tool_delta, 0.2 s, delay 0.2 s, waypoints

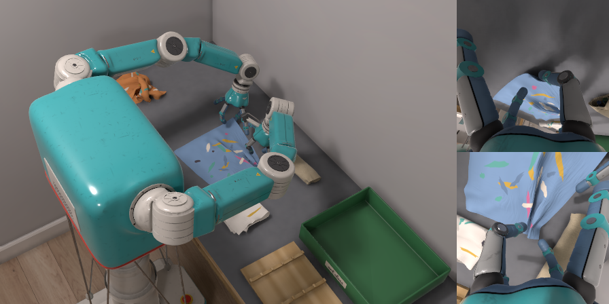R 123 1407 1216, -25 96 9, 93 21 31, 30, tips 0 -22 123, 96 0 108, 0 22 123, -93 0 112. L 33 1455 1398, -25 94 -24, 79 34 51, 30, tips 0 22 123, 96 0 108, 0 -22 123, -97 0 108. Base. Camera 1484, 1 76 65, 100 -2 0

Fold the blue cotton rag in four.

R497499489494501532499t500500500i500500500m500500500r497500497 L499497491500500500501t500500500i500500500m500500500r500500500 B500500500
